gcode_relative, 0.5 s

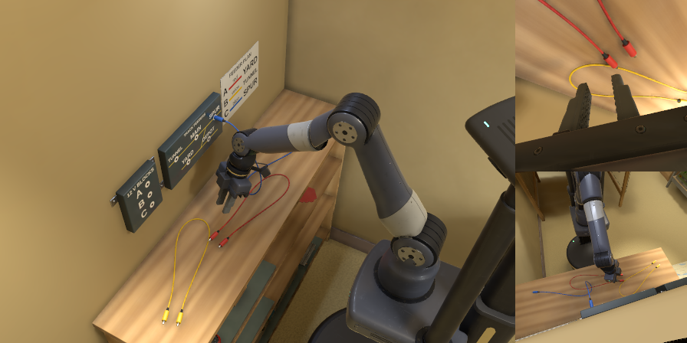R 594 54 103, 19 34 -92, -85 53 2, 28. Base. Camera 75 841 1235, 32 -61 -73, -89 -46 0

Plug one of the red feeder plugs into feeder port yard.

G91 G1 X0.3 Y26.5 Z-52.5 A0.0 B-0.1 C12.3 S27.7
